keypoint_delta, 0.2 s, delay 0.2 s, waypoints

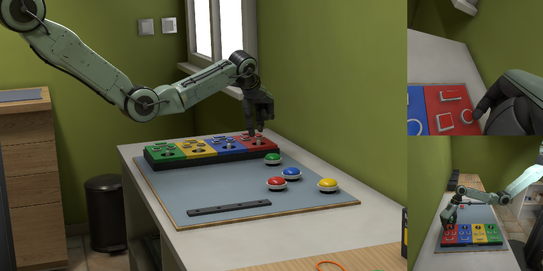R 147 479 2027, 0 100 0, 50 0 87, 25, tips 19 26 149, 20 87 150, 8 52 90, -13 48 79. Base. Camera 572, -1 24 97, 100 5 0

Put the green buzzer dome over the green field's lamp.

R518495434481500484519500517t500483500i500517500m500500500r500501499 B500500500
